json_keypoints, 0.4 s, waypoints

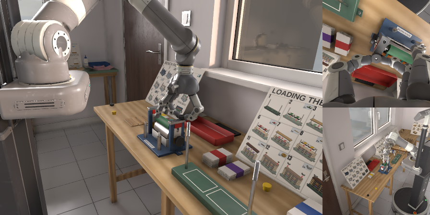R 502 72 138, 0 1 -100, -65 76 0, 19, tips 0 -23 157, 30 100 174, 0 20 159, -30 100 174. Base. Camera 236 -723 463, 21 92 -32, 98 -22 2
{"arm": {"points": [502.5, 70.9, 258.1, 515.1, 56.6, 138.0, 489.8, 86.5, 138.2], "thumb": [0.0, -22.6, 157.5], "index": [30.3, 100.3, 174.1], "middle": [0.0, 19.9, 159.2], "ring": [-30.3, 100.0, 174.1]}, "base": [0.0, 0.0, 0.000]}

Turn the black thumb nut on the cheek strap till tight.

{"arm": {"points": [500.7, 68.9, 258.5, 514.5, 53.2, 138.4, 486.9, 85.6, 138.6], "thumb": [0.0, -25.5, 157.7], "index": [30.3, 103.3, 171.7], "middle": [0.0, 21.9, 159.5], "ring": [-30.3, 104.1, 172.4]}, "base": [0.0, 0.1, 0.000]}
